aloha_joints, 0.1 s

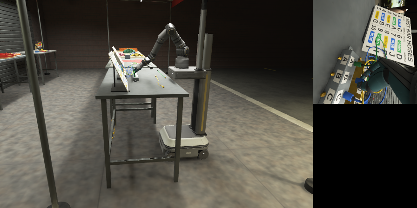R joints -43 40 -46 130 -25 -41 -17, 522 -15 893, 52 -47 -71, 67 74 0, 3, tips 12 27 105, 13 48 106, 6 38 53. Torso joints 576. Base. Camera 621 1943 1203, -15 -94 -31, -99 15 2
[-0.746, 0.692, -0.806, 2.267, -0.431, -0.717, -0.299, 0.04, 0.012, 0.027, 0.105, 0.013, 0.048, 0.106, 0.006, 0.038, 0.053, 0.576, 0.000, 0.000, 0.000]

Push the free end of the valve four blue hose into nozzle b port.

[-0.686, 0.708, -0.776, 2.285, -0.427, -0.843, -0.266, 0.00, 0.014, 0.039, 0.102, 0.015, 0.038, 0.102, 0.006, 0.038, 0.054, 0.576, 0.000, 0.000, 0.000]
